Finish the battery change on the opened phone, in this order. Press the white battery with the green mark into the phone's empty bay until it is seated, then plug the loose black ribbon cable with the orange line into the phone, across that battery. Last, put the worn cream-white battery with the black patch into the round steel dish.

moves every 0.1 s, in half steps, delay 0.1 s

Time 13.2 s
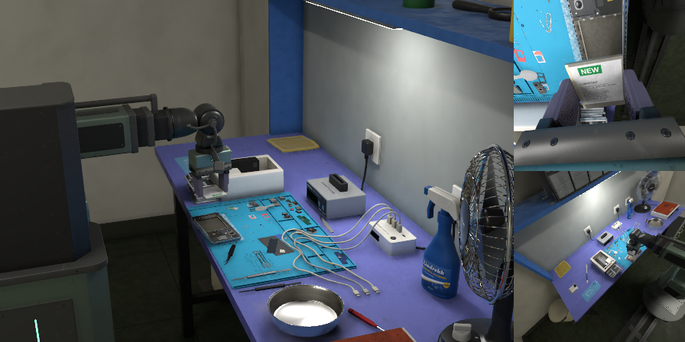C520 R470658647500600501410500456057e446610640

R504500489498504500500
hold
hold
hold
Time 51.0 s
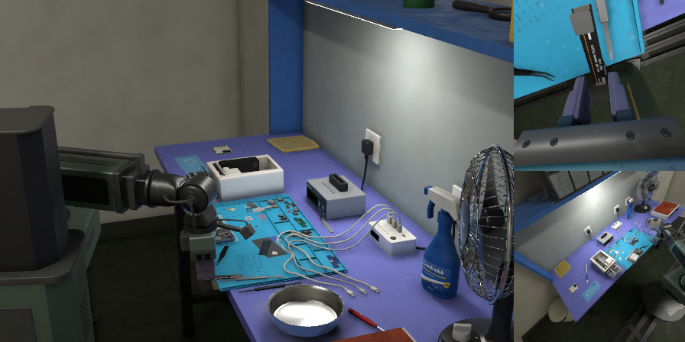C520 R470678580503600500507500400024e444630587

R492500499501500504500
hold
hold
hold
R500504500
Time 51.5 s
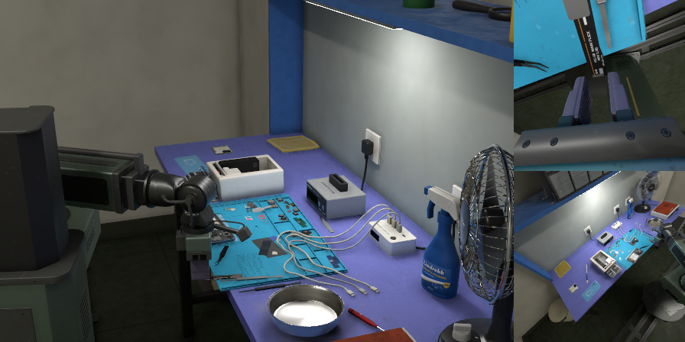C520 R468678579500600500507500400024e444630587

R500506500
R500506500
R502506500
R500508500
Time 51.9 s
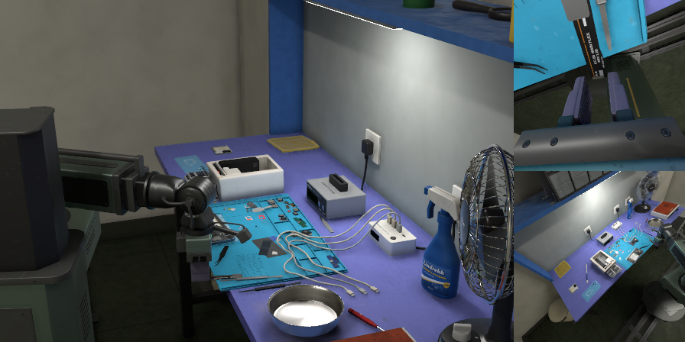C520 R468679579500600500507500400024e444630587

R500508500
R500506500
R500506500
hold
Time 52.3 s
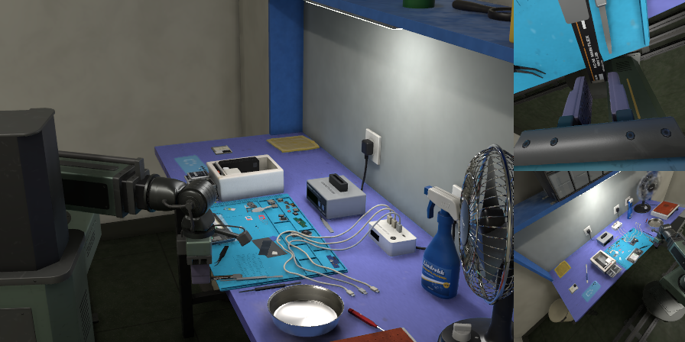C520 R468681579500600500507500400024e444632587

hold
hold
R500500500500500500491
hold
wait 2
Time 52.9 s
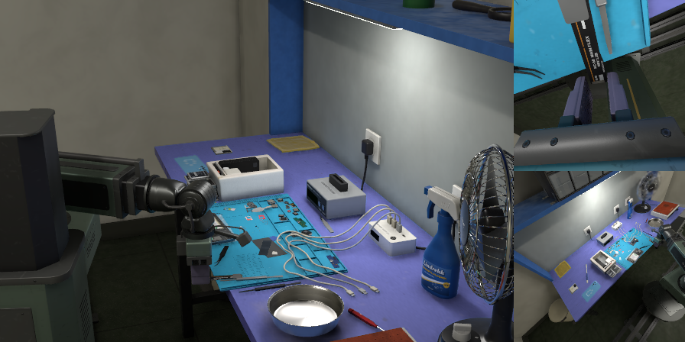C520 R468681579500600500507500400017e444633587

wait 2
R500498500
R500486500e500486500
R500472500e500472500
R500466500e500466500
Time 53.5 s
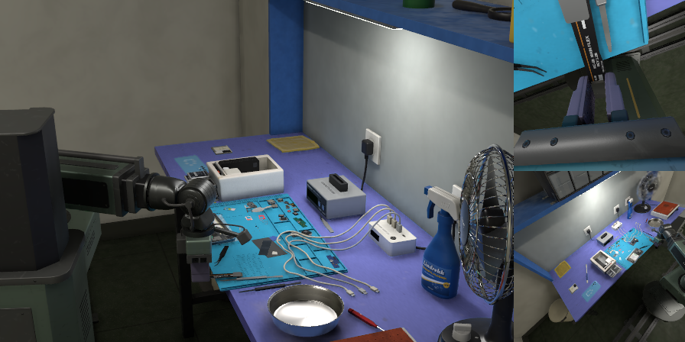C520 R468679579500600500507500400017e444631587

R500474500e500474500
R500488500e500488500
hold
hold
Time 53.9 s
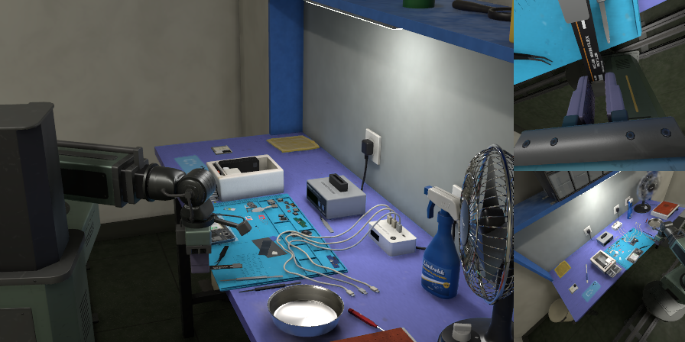C520 R468675579500600500507500400017e444626587

B500500501
B500500510
B500500526
B500500543
B500500555
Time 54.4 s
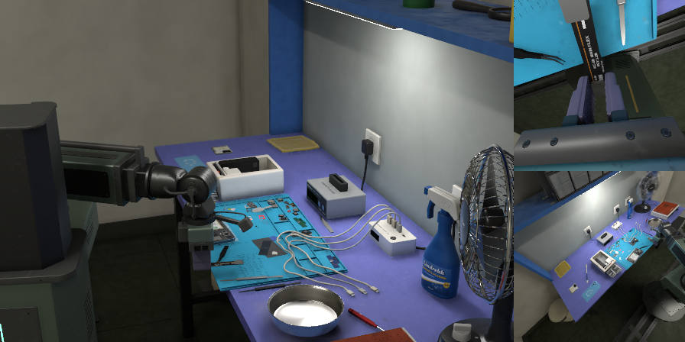C520 R468675585500600500513500401017e444626590

B500500563
B500500565
B500500562
B500500554
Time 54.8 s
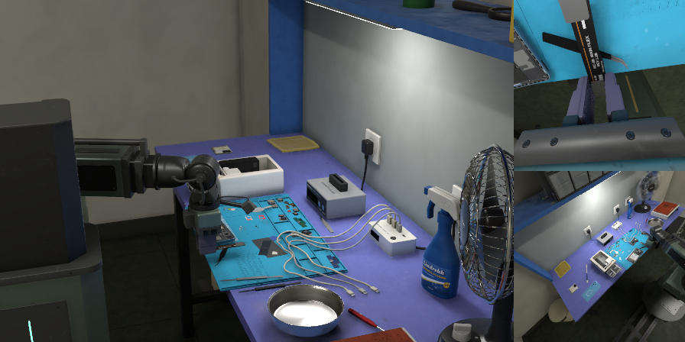C520 R469675604500600500531500405017e445626603

B500500542
B500500527
hold
hold
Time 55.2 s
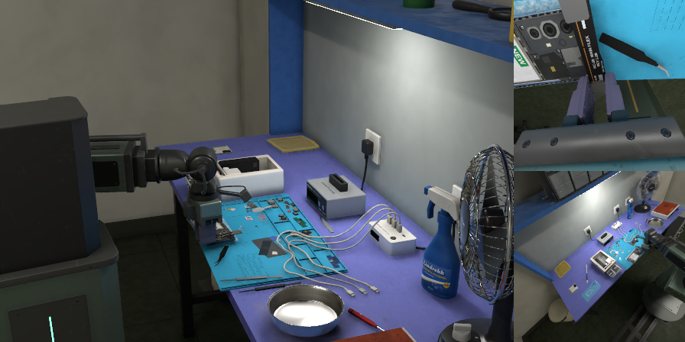C520 R468675615500600500542500409017e443626613

R500500502500502500500 B500500500
R507500515501514496500
R516500532503530491500
R518500546505544491500
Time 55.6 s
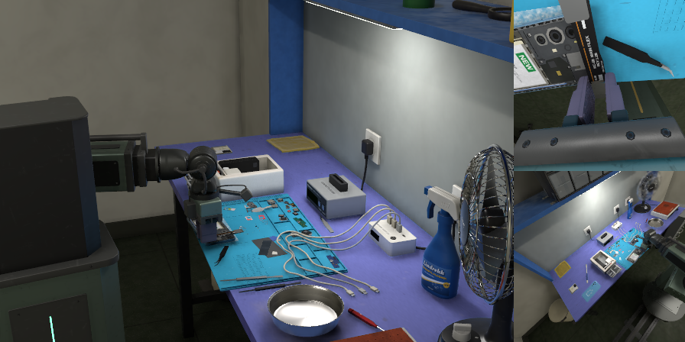C520 R469675617502600500535500406017e443626615

R517498554506554489500
R514498558508558490500
R508498557509558492500
R501500555508560497500
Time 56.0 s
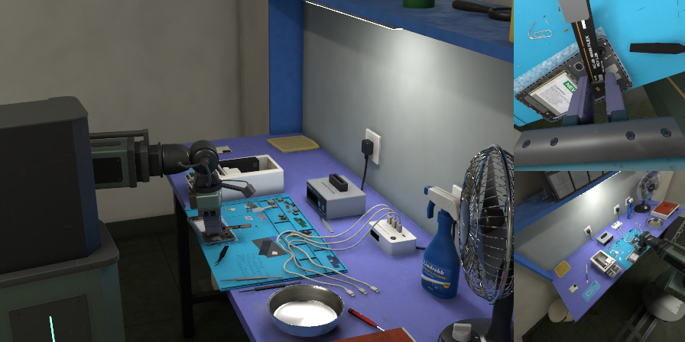C520 R472675629510600503494503400017e443626622

R493500552508560499500
R487500551508558501500
R478500550507558503500
R474500547505560507500
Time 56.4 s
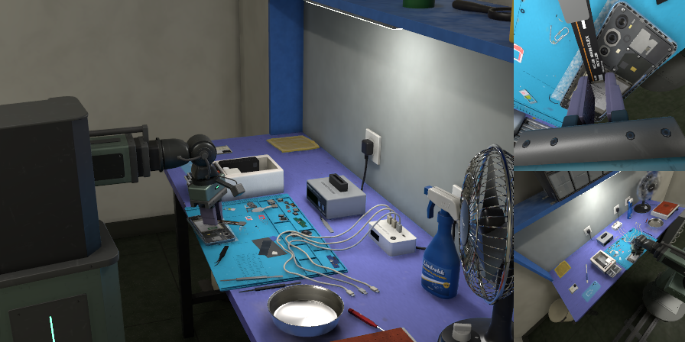C520 R470674641511599503451508413017e441626631

R469502546506560509500
R463502545504558510500
R460502541500556512500
R465500532500546512500
